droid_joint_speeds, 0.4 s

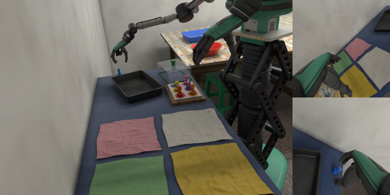R joints 18 53 -8 62 41 -48 20, 493 -616 127, 0 0 -100, 84 -54 0, 54, tips 15 12 124, 24 81 126, 6 81 126, -10 40 66, -22 39 60. L joints 33 66 -21 110 75 -71 -1, 481 296 350, 1 -1 -100, -87 49 -1, 96, tips 15 12 123, 21 -106 124, 4 -106 125, -13 -107 122, -28 -104 102. Torso joints 394. Base. Camera 968 875 608, -34 -83 -44, -89 43 -11

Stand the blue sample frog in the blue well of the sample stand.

[0.42, -0.13, -0.08, -0.60, -0.07, 0.11, -0.16, 0.44, 0.000, 0.000, 0.000, 0.000, 0.000, 0.000, 0.000, 0.000, 0.000, 0.000, 0.000, 0.000, 0.000, 0.000, 0.000, 0.00, 0.00, 0.00, 0.00, 0.00, 0.00, 0.00, 0.00, 0.000, 0.000, 0.000, 0.000, 0.000, 0.000, 0.000, 0.000, 0.000, 0.000, 0.000, 0.000, 0.000, 0.000, 0.000, 0.000, 0.000, 0.000, 0.000]
